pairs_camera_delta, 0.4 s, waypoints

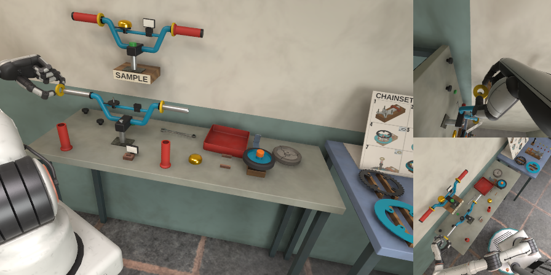R -582 -191 991, 84 48 27, 15 -68 71, 24, tips 25 35 155, 24 96 157, 9 63 89, -14 62 79, -31 60 72. Base. Camera 1377, 10 -85 -52

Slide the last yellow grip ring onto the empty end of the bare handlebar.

position x=+10 y=+2 z=+2 rotation rx=+1.2 ry=+1.3 rz=-0.4 grip=-15 thumb thumb_x=+0 thumb_y=+8 thumb_z=-2 index index_x=+1 index_y=-9 index_z=-4 middle middle_x=+0 middle_y=+1 middle_z=+0 ring ring_x=+0 ring_y=+0 ring_z=-1 little little_x=+0 little_y=+0 little_z=-1 | base forward=+0 left=+0 turn_left=+0.0
